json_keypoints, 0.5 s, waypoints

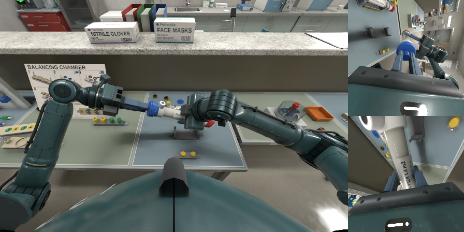R 443 -30 204, 52 41 -75, -84 13 -52, 39. L 419 105 273, 13 -90 -42, -34 -44 83, 17. Base. Head 0 48. Camera 108 0 573, 67 0 -74, 0 -100 0
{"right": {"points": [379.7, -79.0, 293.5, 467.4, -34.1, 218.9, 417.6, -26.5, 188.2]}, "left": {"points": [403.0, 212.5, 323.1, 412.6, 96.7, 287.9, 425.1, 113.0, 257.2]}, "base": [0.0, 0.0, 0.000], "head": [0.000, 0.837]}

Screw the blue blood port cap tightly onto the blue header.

{"right": {"points": [379.3, -79.6, 294.1, 462.8, -33.6, 217.1, 421.3, -27.2, 191.6]}, "left": {"points": [402.8, 212.2, 323.5, 410.1, 97.7, 284.6, 427.4, 112.1, 259.8]}, "base": [0.0, 0.1, 0.000], "head": [-0.003, 0.836]}
